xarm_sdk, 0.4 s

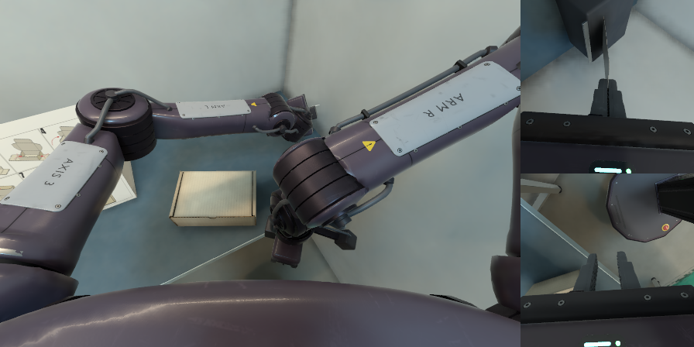R 251 -56 938, 0 0 -100, -97 25 0, 26. L 679 -147 955, 83 -29 -48, 56 33 76, 0. Base. Head 0 56. Camera 127 -1 1413, 55 0 -83, 0 -100 0
right.set_servo_cartesian([250.7, -55.7, 937.7, 180.0, 0.0, -104.7])
right.set_gripper_position(201)
left.set_servo_cartesian([679.2, -146.6, 955.2, 122.0, 25.6, 85.8])
left.set_gripper_position(2)
base.move(0.0, 0.0, 0.0)
head.move(-0.1, 56.1)

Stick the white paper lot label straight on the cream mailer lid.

right.set_servo_cartesian([250.8, -55.4, 937.5, 180.0, 0.0, -104.7])
left.set_servo_cartesian([613.1, -91.9, 970.2, 116.8, 23.3, 76.4])
left.set_gripper_position(0)
